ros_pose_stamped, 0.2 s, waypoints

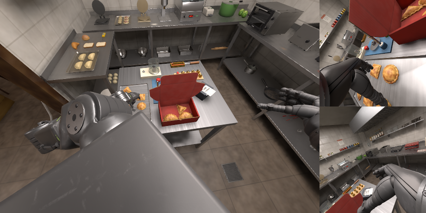R 447 -6 486, 19 87 -45, 98 -20 3, 81, tips 13 -10 103, 18 89 104, 3 90 105, -11 90 102, -24 88 86. L 250 510 101, -5 23 -97, -94 -33 -3, 79, tips 13 7 104, 18 -85 106, 3 -85 106, -10 -86 103, -23 -84 88. Base. Head 50 56. Camera 97 55 712, 36 43 -83, 77 -64 0
right_pose: {position: {x: 0.4465, y: -0.0064, z: 0.4862}, orientation: {x: -0.655, y: -0.544, z: -0.415, w: 0.321}}
right_gripper: {position: 0.0806}
right_thumb: {thumb_x: 0.0125, thumb_y: -0.0103, thumb_z: 0.1033}
right_index: {index_x: 0.0178, index_y: 0.0890, index_z: 0.1043}
right_middle: {middle_x: 0.0033, middle_y: 0.0896, middle_z: 0.1053}
right_ring: {ring_x: -0.0106, ring_y: 0.0899, ring_z: 0.1022}
right_little: {little_x: -0.0236, little_y: 0.0878, little_z: 0.0858}
left_pose: {position: {x: 0.2495, y: 0.5096, z: 0.1013}, orientation: {x: -0.812, y: 0.571, z: 0.087, w: 0.081}}
left_gripper: {position: 0.0794}
left_thumb: {thumb_x: 0.0128, thumb_y: 0.0069, thumb_z: 0.1044}
left_index: {index_x: 0.0181, index_y: -0.0847, index_z: 0.1057}
left_middle: {middle_x: 0.0031, middle_y: -0.0854, middle_z: 0.1056}
left_ring: {ring_x: -0.0102, ring_y: -0.0859, ring_z: 0.1025}
left_little: {little_x: -0.0232, little_y: -0.0845, little_z: 0.0877}
base: {forward: 0.0000, left: 0.0000, turn_left: 0.000}
head: {pan: 0.875, tilt: 0.978}

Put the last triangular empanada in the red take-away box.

right_pose: {position: {x: 0.4471, y: -0.0055, z: 0.4862}, orientation: {x: -0.655, y: -0.544, z: -0.414, w: 0.321}}
left_pose: {position: {x: 0.2573, y: 0.5769, z: 0.0931}, orientation: {x: -0.856, y: 0.503, z: 0.098, w: 0.075}}
left_gripper: {position: 0.0792}
left_thumb: {thumb_x: 0.0120, thumb_y: 0.0070, thumb_z: 0.1043}
left_index: {index_x: 0.0181, index_y: -0.0852, index_z: 0.1057}
left_middle: {middle_x: 0.0032, middle_y: -0.0852, middle_z: 0.1056}
left_ring: {ring_x: -0.0102, ring_y: -0.0856, ring_z: 0.1023}
left_little: {little_x: -0.0233, little_y: -0.0856, little_z: 0.0875}
base: {forward: 0.0000, left: 0.0001, turn_left: 0.000}
